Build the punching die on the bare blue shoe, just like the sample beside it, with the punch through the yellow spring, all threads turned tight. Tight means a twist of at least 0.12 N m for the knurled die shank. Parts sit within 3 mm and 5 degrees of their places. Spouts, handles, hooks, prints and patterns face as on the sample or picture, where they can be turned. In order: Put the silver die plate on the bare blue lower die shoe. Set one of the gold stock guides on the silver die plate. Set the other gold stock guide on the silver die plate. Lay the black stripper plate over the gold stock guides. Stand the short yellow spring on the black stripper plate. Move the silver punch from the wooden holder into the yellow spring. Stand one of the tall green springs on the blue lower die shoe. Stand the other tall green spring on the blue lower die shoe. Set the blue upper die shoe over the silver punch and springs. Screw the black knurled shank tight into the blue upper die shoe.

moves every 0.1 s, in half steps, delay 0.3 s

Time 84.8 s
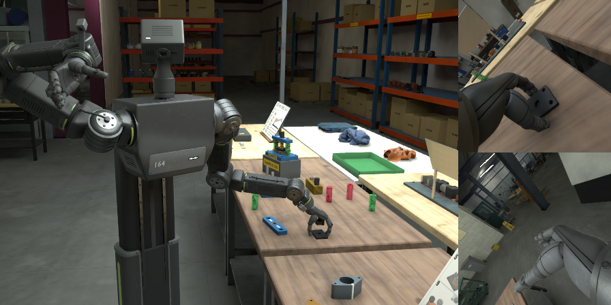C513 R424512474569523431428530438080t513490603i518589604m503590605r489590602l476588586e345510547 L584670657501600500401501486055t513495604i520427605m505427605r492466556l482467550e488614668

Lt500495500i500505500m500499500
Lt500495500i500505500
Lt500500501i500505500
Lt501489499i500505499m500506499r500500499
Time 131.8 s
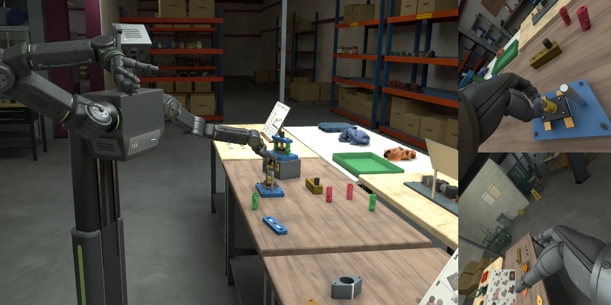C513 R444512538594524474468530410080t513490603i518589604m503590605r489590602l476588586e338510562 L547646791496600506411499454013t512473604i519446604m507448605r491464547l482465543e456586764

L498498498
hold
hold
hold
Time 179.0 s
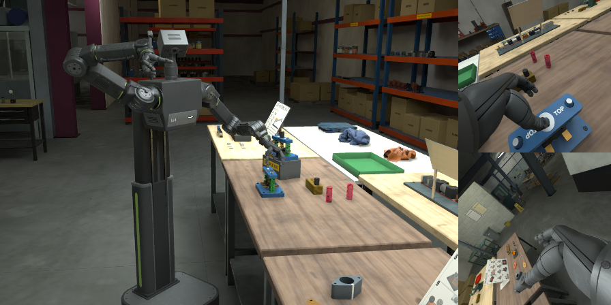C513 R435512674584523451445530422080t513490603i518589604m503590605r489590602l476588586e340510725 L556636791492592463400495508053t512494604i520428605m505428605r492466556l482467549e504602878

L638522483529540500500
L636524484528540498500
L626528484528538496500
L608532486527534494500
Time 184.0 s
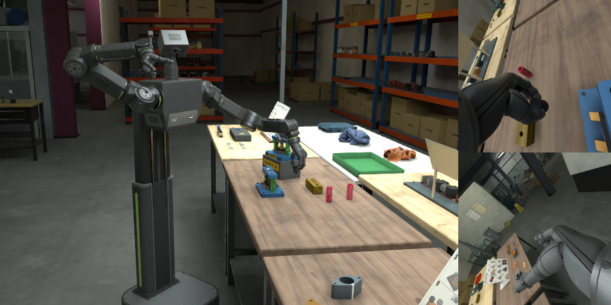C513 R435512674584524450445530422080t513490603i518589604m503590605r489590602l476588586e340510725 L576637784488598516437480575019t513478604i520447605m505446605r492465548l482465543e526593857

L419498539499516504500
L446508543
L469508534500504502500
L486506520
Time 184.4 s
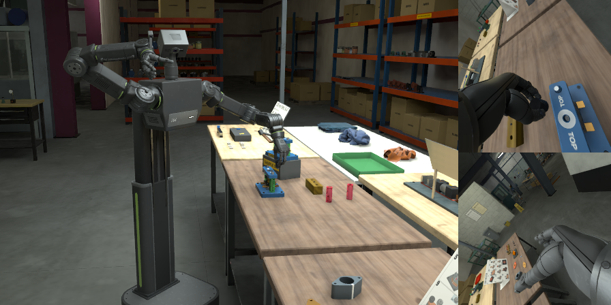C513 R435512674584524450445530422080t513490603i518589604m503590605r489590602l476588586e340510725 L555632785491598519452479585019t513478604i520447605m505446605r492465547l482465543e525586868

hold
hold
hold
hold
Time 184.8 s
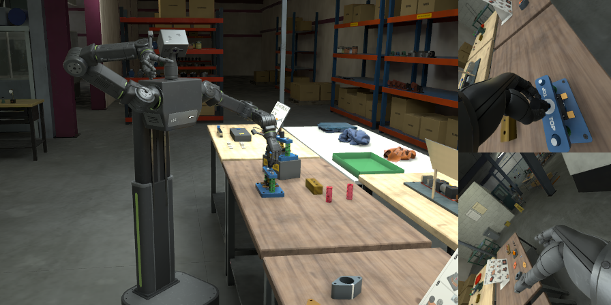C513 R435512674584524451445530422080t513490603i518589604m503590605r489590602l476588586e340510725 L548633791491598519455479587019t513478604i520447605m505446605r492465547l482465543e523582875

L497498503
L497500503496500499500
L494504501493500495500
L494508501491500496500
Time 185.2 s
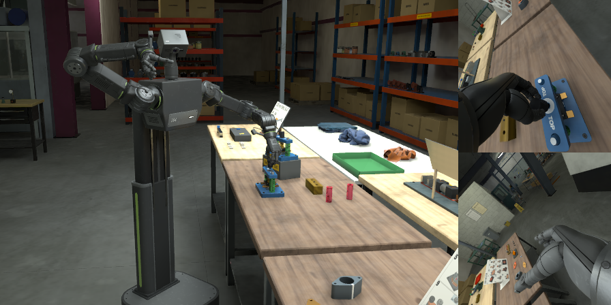C513 R435512674584524451445530422080t513490603i518589604m503590605r489590602l476588586e340510725 L548633791490598519456479587019t513478604i520447605m505446605r492465547l482465543e522582875

L494510501493500495500
L494512501493500495500
L496512501
L496510501
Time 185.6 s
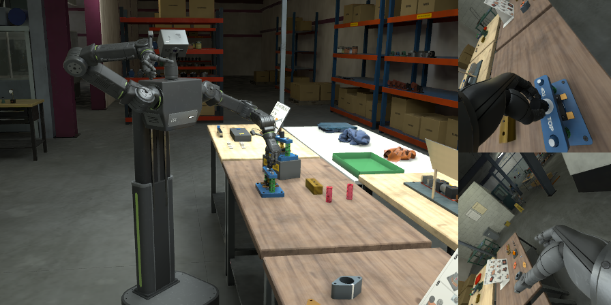C513 R435512674584524451445530422080t513490603i518589604m503590605r489590602l476588586e340510725 L547634791492598515455483588019t513478604i520447605m505446605r492465547l482465543e522582876

L498506500
hold
hold
L498500500500516500500
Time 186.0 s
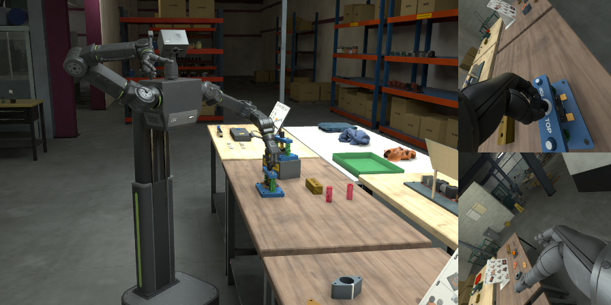C513 R435512674584524451445530422080t513490603i518589604m503590605r489590602l476588586e340510725 L547636791494599513455486588019t512478604i520447605m505446605r492465547l482465543e521582878

L498502500500538500500
L497502503500572500500
L497502503500602500500
L497502503500620500500
L497502503498630500500
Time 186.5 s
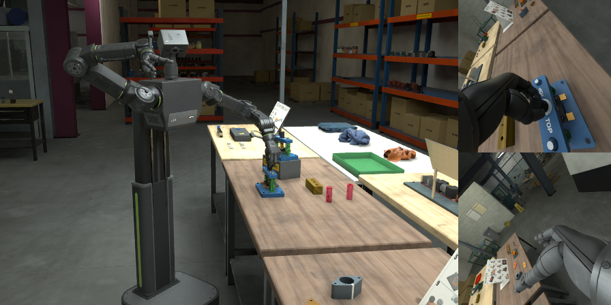C513 R435512674584524451445530422080t513490603i518589604m503590605r489590602l476588586e340510725 L547637791495599513462486591019t512478604i520447605m505446605r492465547l482465543e521581877

L495502503498632500500e527514447
L497502503498634502500e537496438
L497502503500632502500e548472432
L497502503500634500500t501481494i499510497r499499500e555446426
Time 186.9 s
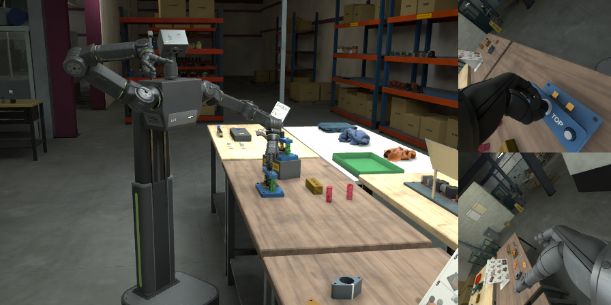C513 R435512674584523451445530422080t513490603i518589604m503590605r489590602l476588586e340510725 L547637791505599514532485594019t513478604i520447605m505446605r492465547l482465543e525582871

L497502503500634500500e560414421
L498502502500632500500e560392411
L501500504500632500500e552384402
L503500505502630500500e537390401
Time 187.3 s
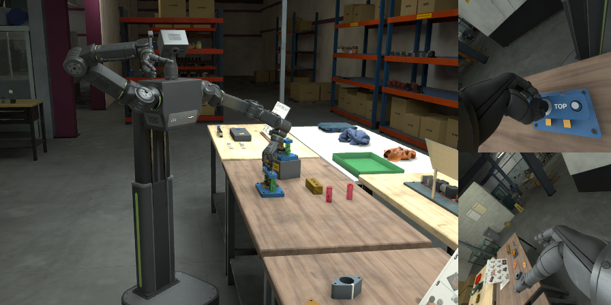C513 R435512674584524450445530422080t513490603i518589604m503590605r489590602l476588586e340510725 L547637791512599507583485554019t513478604i520447605m505446605r492465547l482465543e531579863

L503500505502630500500t499479493i498508497m500507497e525404402
Re500502498 L505500503502632500500e514420407
L505500503502632500500e506438419
L503500503502626500500e501452440
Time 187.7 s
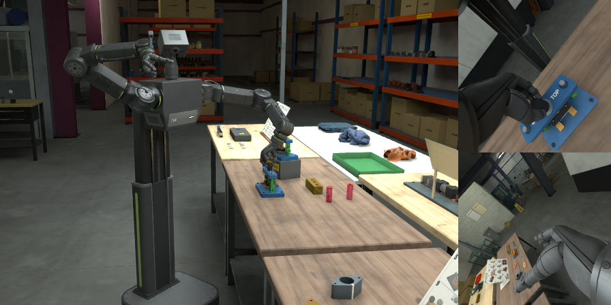C513 R435512674584523450445530422080t513490603i518589604m503590605r489590602l476588586e340510725 L547637791514599496597485481019t514479604i520448605m505447605r491464547l482465543e539561848

L500500502502590500500
hold
Lt499481494i498511497m500510496
hold
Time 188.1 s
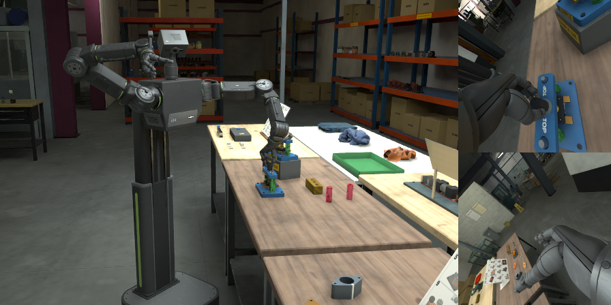C513 R435512674584524450445530422080t513490603i518589604m503590605r489590602l476588586e340510725 L548637791508599488558485420019t513478604i520447605m505446605r491464547l482465543e541549835

L498500500500502500500
hold
hold
hold
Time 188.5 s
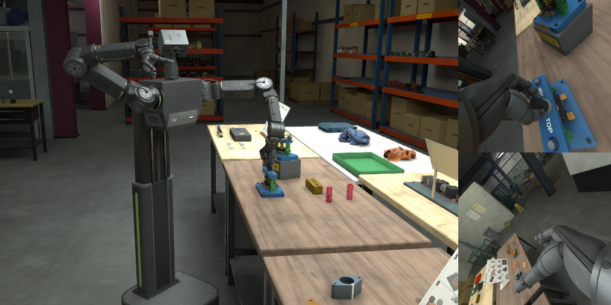C513 R435512674584524450445530422080t513490603i518589604m503590605r489590602l476588586e340510725 L548637791506599487540486409019t512478604i520447606m505446605r491464547l482465543e541547833

L498498500
hold
hold
hold
hold
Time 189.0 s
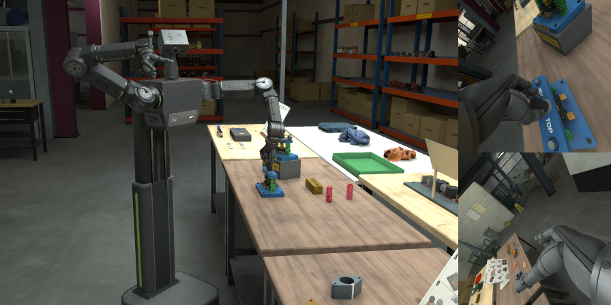C513 R435512674584524451445530422080t513490603i518589604m503590605r489590602l476588586e340510725 L548637791505599487540486409019t512478604i520447606m505446605r491464547l482465543e541548833

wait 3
L498500500t501486496i499507497m500507497
L498502500500496500500t500496499i500502499m500502499
L496502501500488500500t500501500i500499500m500499500
L496502501500476498500t500501500i500499500m500499500
L496500499495440497500t500502500i499498500m500498500e501504512
L493500497492404494500t500502500i499498500m500497500
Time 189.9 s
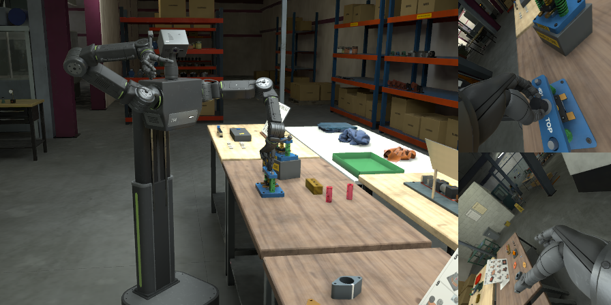C513 R435512674584524450445530422080t513490603i518589604m503590605r489590602l476588586e340510725 L548637791505599487541486410020t512478604i520446605m505445605r491464547l482465543e541548833

L493498497492376492500t500506500i499492500m500494500r500500501l500500501
L494498499494366491500t500503500i500493499l500501503e498506554
L496498501497364495500i500495500m500497500r500502505
L498498498497362497500t501500500i500499500r500501503l501501504e493518569
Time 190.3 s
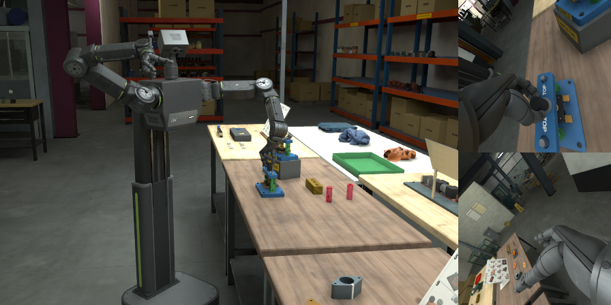C513 R435512673584524451445530422080t513490603i518589604m503590605r489590602l476588586e340510725 L547637791513598488570483431026t512481604i520443606m505442605r491464547l482465543e541548835

L500498498498362500500i500501500r501502504l500500503e489528578
L500498498498362500500r501501503
L500500500498362500500r500501503l500500501
Re502498500 L500498498498362500500r500500503l501501502e479508572
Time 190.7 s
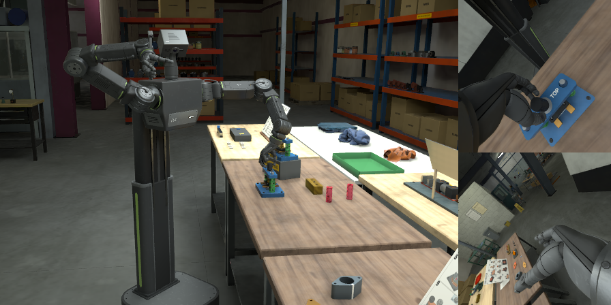C513 R435512674584523451445530422080t513490603i518589604m503590605r489590602l476588586e340510725 L547637790522598501598478502033t512483604i520437605m505438605r491466551l482467547e540550845

L502498500498364500500
Re502496500 L502498500498364500500e477508561
L502498500498364500500
Re500496500 L500500500498362500500e479512546
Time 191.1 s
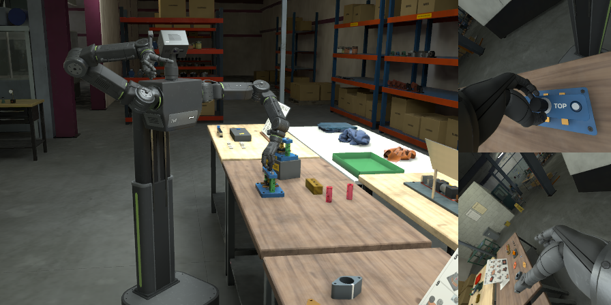C513 R435512674584524451445530422080t513490603i518589604m503590605r489590602l476588586e340511725 L547637791515598516566478572033t513484604i520438605m505438605r492467555l482467549e538552858

L500498500498362498500
L502498500498362498500
L502498500498362498500
L504498501498360498500
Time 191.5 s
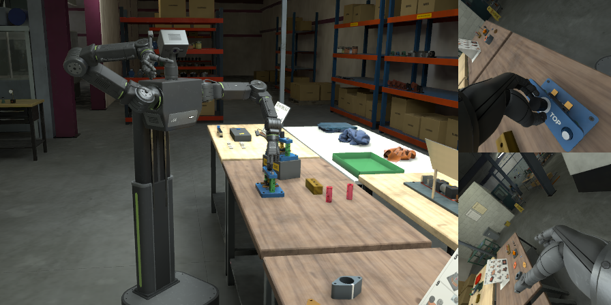C513 R435512674584524451445530422080t513490603i518589604m503590605r489590602l476588586e340510725 L547637791499598522495478597033t513484604i520438605m505438605r492467556l482467550e534553867

L502498502498360498500
L503498503498360498500e519510455
L501498504500362498500
L499498504500362498500e528490426
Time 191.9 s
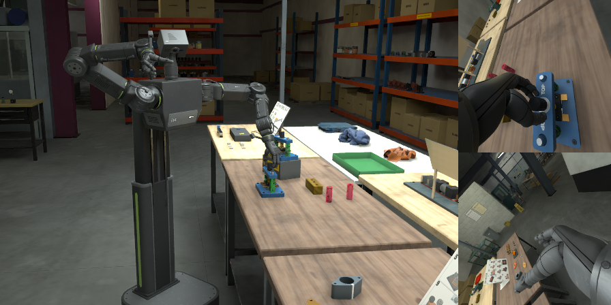C513 R435512674584524450445530422080t513490603i518589604m503590605r489590602l476588586e340510725 L547637791484598514427478565033t513484604i520438605m505438605r492467556l482467550e533557869

L497500505502362500500e530476415
L497498507502362500500e530456403
Re500500500 L497498507502360502500e523450403
Re500502500 L497496507504368499500e517452410
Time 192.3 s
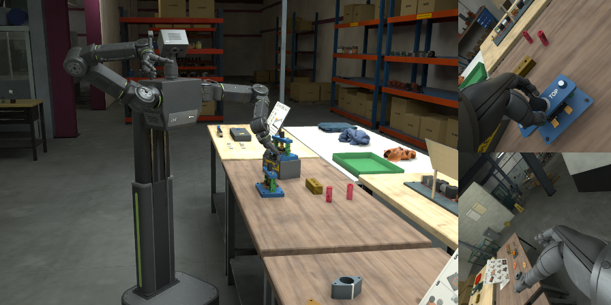C513 R435512674584524450445530422080t513490603i518589604m503590605r489590602l476588586e340510725 L547637790479598497403479492033t513484604i520438605m505438605r492467556l482467550e536558861

L497496505504406499500
L499496504504448499500
hold
hold
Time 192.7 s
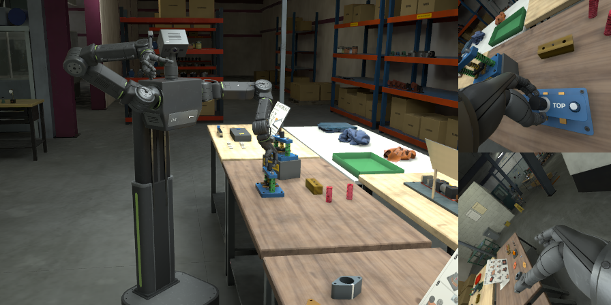C513 R435512674584524450445530422080t513490603i518589604m503590605r489590602l476588586e340510725 L547637791487598483436478426033t513484604i520438605m505438605r492467556l482467550e540551846

hold
hold
L498498500500502502500t500496500i500504500m500505500e500490492
L498498502500504502500e500482492
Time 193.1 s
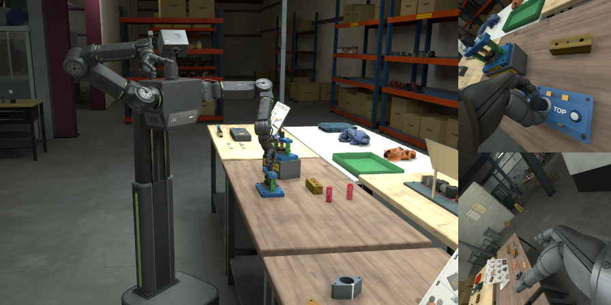C513 R435512674584524450445530422080t513490603i518589604m503590605r489590602l476588586e340510725 L548637791489598482447479417033t513484604i520438605m505438605r492467556l482467550e541550842

L498498502500508502500i500504500m500505500e500480490
L498498502500516500500t500497500i500504500m500505500e500482498
L500498502500552500500i500504500m500505500
L500498500500592500500t500497500i500505500m500500499
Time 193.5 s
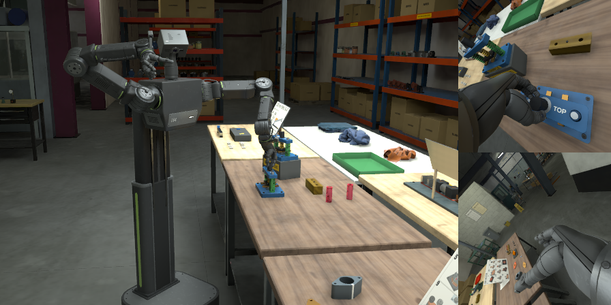C513 R435512674584524450445530422080t513490603i518589604m503590605r489590602l476588586e340510725 L548637791488598483446479418026t513480604i520441605m505442605r492467556l482467550e541548841

L502498498498624500500t500501500i500501500m500502499
L499500496498636500500t500493499i500503499m500505498r500500499e488516574
L497500497498638500500t501486496i499507498m500509497r500500497l500500498e481540599
Re502498500 L497500497498638500500t502480494i499510497m499512496e473556607
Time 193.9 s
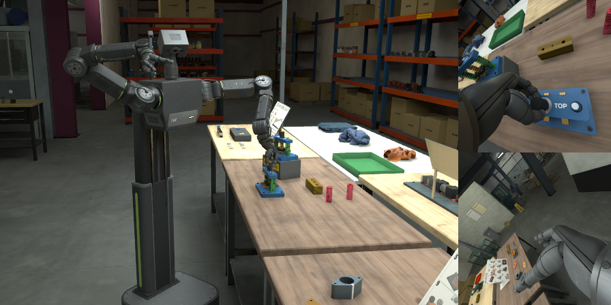C513 R435512674584524451445530422080t513490603i518589604m503590605r489590602l476588586e340510725 L548637791483598488422479440023t513479604i520444606m505444605r492467556l482467550e540546843

L498498498498640498500t502482494l501500498e467552598
L496498499498640498500r500500498l501499498
L496498499498640498500r500500498
L495498497498638500500i498509497r500500498l500500498e484500536
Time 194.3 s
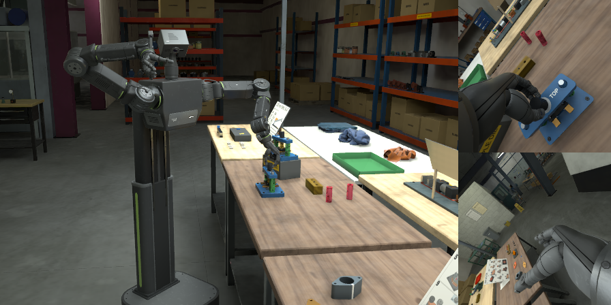C513 R435512674584524451445530422080t513490603i518589604m503590605r489590602l476588586e340510725 L548637791478598503404478515020t513477604i520445605m505444605r492467553l482467548e538550857

L494498499498638500500r500500498l500500498
L494498499498638500500e497506505
L494498501498640500500r500500498l500500498
L494498501498640500500
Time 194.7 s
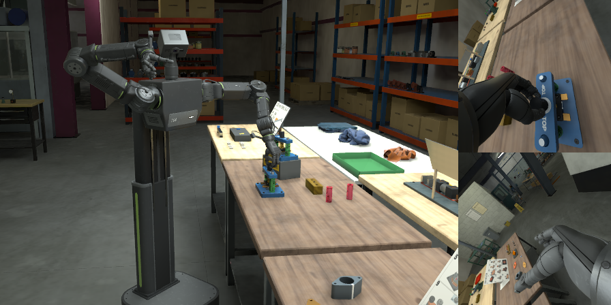C513 R435512674584524451445530422080t513490603i518589604m503590605r489590602l476588586e340510725 L547637791487598518445478580020t513477604i520445605m504445606r492467551l483467546e534553868

L494498501498640500500
L494498501498640500500t501483494r499499499l500499499
L494498501498640500500e522512442
L495498503498640500500
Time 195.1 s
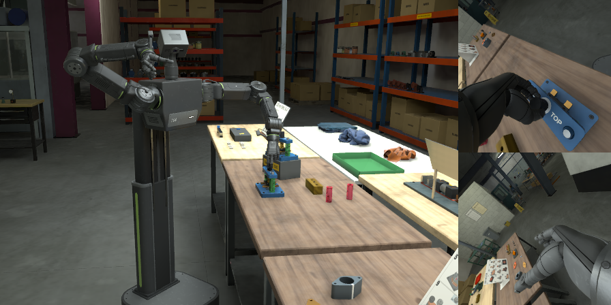C513 R435512674584524451445530422080t513490603i518589604m503590605r489590602l476588586e340510726 L547637791506598521529478593019t513477604i519445605m504445606r492467549l482467544e535555866

L495498503498640500500e522498432
L497498503498640500500t500482494r500499499l500499499
L497498503500640500500e517490429
L499498504500642498500e516476425
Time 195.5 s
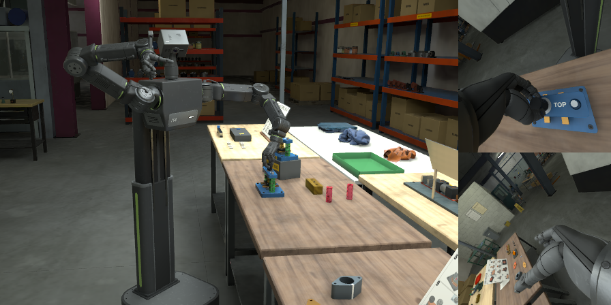C513 R435512674584524450445530422080t513490603i518589604m503590605r489590602l476588586e340510726 L547637791517598511583479552019t513477604i519445605m504445606r491466548l482466543e537557859

L499498504500642498500e514462425
L499498504500640498500e508460435
L501498504502640498500e505460439
L501498504502632498500
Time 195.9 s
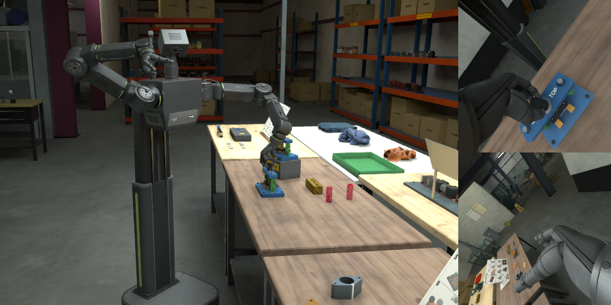C513 R435512674584523450445530422080t513490603i518589604m503590605r489590602l476588586e340510725 L547637791519598494595480476019t513477604i519445605m504446605r492465547l482465542e540555848

L500498502502596498500e501476467
hold
hold
Lt498482494m501510496r500499500
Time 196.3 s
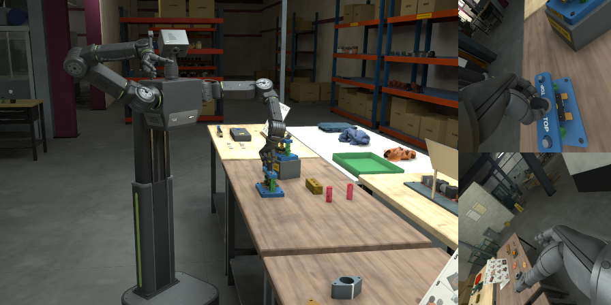C513 R435512674584524450445530422080t513490603i518589604m503590605r489590602l476588586e340510726 L547637791510598482550480416019t513477604i519445605m504446605r492465547l482465542e541549838

hold
hold
Lt499491498i499504499m500505498
L498498500500498498500t501500500i499500500m499500500r500501500
